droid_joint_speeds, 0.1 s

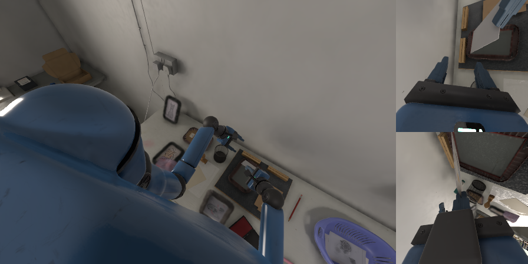R joints -23 -9 107 21 -51 98, 486 21 1002, 57 54 -62, -76 6 -64, 0. L joints 8 8 97 41 -86 72, 559 136 1030, 36 -61 -71, -86 7 -50, 62. Torso joints 830. Base. Camera 88 45 1746, 46 36 -81, 61 -79 0

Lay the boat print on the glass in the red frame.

[-0.01, -0.01, -0.09, 0.02, 0.09, -0.04, 1.00, 0.00, 0.00, 0.01, 0.00, 0.00, 0.00, 0.34, 0.000, 0.000, 0.000, 0.00]
